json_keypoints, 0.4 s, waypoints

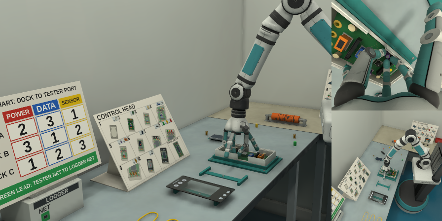R 488 17 44, 4 13 -99, 89 -46 -3, 17, tips 0 -16 148, 107 -35 134, 9 15 147, -10 13 147, -106 -34 135. Base. Camera 243 1524 616, 33 -91 -25, -94 -34 -3
{"arm": {"points": [483.8, 1.6, 163.0, 472.0, 25.7, 44.6, 504.8, 8.9, 43.6], "thumb": [0.0, -15.6, 147.5], "index": [106.7, -34.5, 134.4], "middle": [8.5, 14.5, 146.6], "ring": [-10.2, 13.5, 147.1], "little": [-105.6, -34.5, 135.4]}, "base": [0.0, 0.0, 0.000]}

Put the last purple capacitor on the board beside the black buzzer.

{"arm": {"points": [483.7, 2.0, 174.0, 470.9, 26.5, 55.7, 505.1, 8.8, 54.6], "thumb": [0.0, -15.8, 147.5], "index": [106.9, -35.1, 133.9], "middle": [9.9, 14.5, 147.0], "ring": [-10.4, 12.9, 147.2], "little": [-107.6, -34.5, 134.4]}, "base": [0.1, 0.3, 0.000]}
